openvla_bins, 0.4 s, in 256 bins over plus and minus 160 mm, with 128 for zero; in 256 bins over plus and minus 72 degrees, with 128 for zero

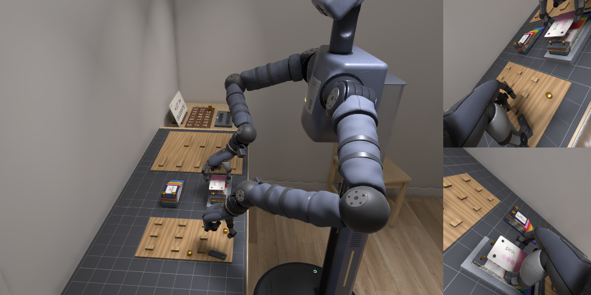R -15 126 1260, 0 88 47, -100 -3 5, 55, tips 15 12 125, 23 83 126, 6 82 125, -10 41 61, -21 40 54. L -8 268 1034, 0 89 46, 87 23 -44, 41, tips 15 -9 117, 15 -85 118, 6 -44 74, -10 -40 66, -21 -39 59. Base. Camera 802, 0 -88 -47

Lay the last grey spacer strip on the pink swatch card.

132 135 120 128 128 128 106 128 128 128 128 128 128 128 128 128 128 128 128 128 128 128 128 158 94 128 134 132 109 128 128 128 128 128 128 128 128 128 128 128 128 128 128 128 128 128 128
